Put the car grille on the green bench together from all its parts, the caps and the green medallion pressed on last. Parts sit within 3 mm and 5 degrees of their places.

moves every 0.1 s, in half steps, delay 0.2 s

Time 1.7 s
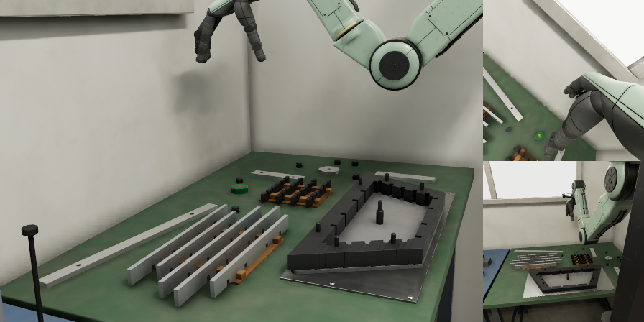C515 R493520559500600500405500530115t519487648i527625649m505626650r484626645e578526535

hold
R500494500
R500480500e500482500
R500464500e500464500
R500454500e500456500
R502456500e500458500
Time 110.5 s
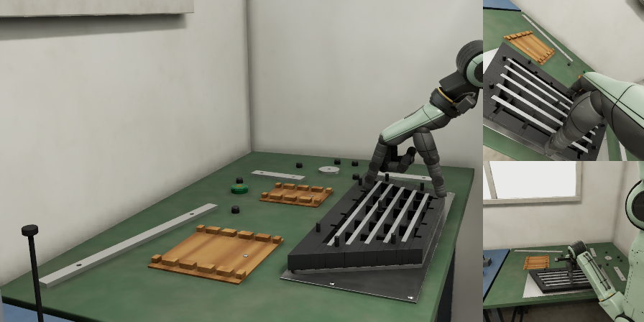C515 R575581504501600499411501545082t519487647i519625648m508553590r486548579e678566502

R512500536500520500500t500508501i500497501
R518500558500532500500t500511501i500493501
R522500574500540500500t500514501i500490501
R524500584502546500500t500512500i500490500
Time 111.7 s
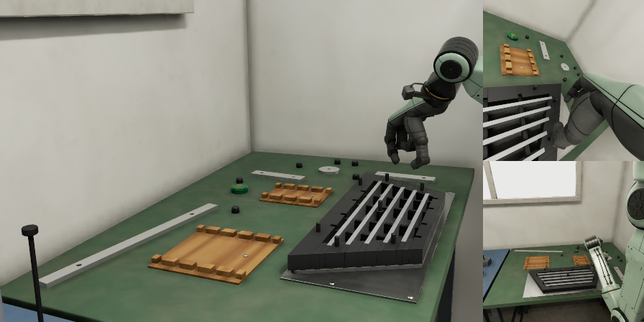C515 R589581549500600498474501596033t521521633i520594640m508552590r486548579e674566501

R526504590502548498500t501509498i499499505m500500498r500500498
R524514586504546498500t500501500i500499498m500501500r500500501
R522528580504544498500t500500501i501498493m500500501r500500501
R522544574502542498500i501499494m500500501r500500501
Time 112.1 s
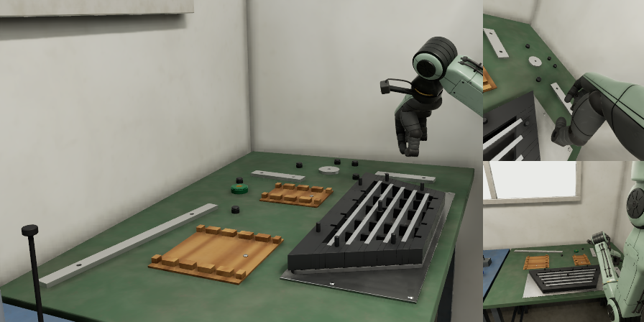C515 R595582568499600498510502599024t522528628i521591637m508552589r486549579e666565505

R520552568502538500500i500498498
R516552560502532500500t500503499m500500499r500500499
R512544548502524500500t500500499i500499500m500499500r501500500
R508532532502518498500i500499500m500500501r500500501
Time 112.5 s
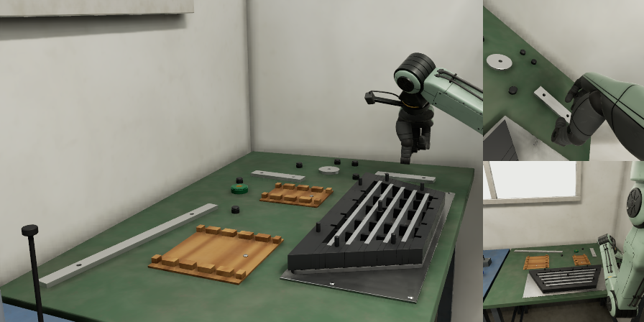C515 R600592584499600499539501592024t522527629i522587630m508553590r486548580e660565510

R504518516502510500500t500498500m500500501r500500501
R502506506
hold
hold
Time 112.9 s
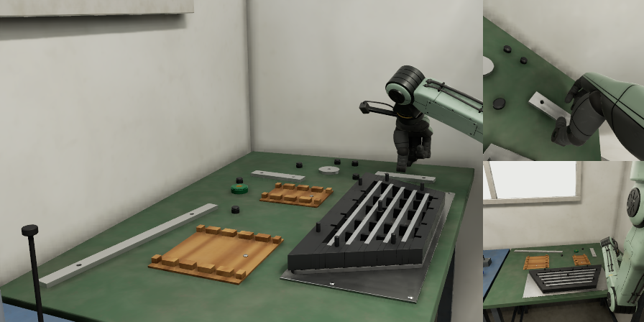C515 R602598590500600500550501587023t522527628i522586630m508552590r487548580e657564513

hold
hold
R498512498
R498522498500500498500
R498524498
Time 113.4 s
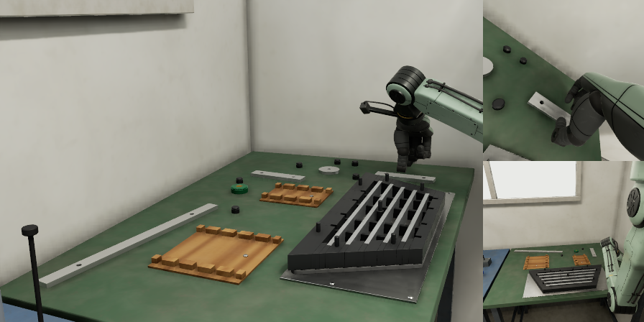C515 R602598590500600500549500587023t522527628i522586630m508552590r487548580e657564513

R498522500
R500518500
R500514500t500501500i500499500
R500508500t500505500i500495500
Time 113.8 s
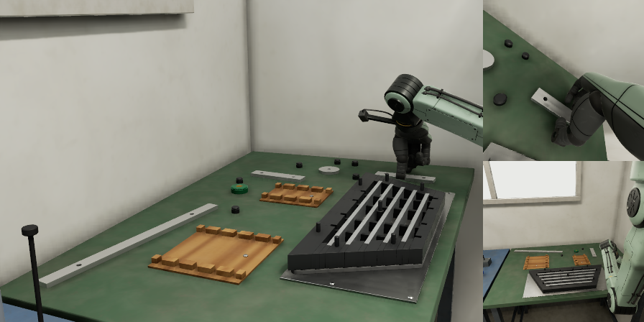C515 R601603590501600500549500587023t522527628i522586630m508552590r487548580e658564512

R500504500
hold
Rt500502500i500496501
Ri500496501
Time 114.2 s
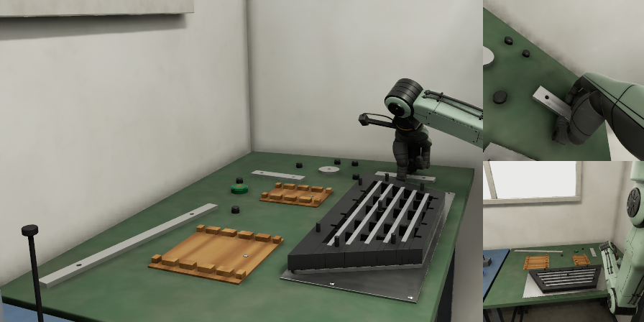C515 R601605590500600500549500587018t522530628i523582630m508552590r487548580e658564512

Rt500499500
Ri500499500m500500499r500500499
Rt501503499i501497499m500500496r500500496
Rt501506498i501495498
R500496498m500500496r500500496
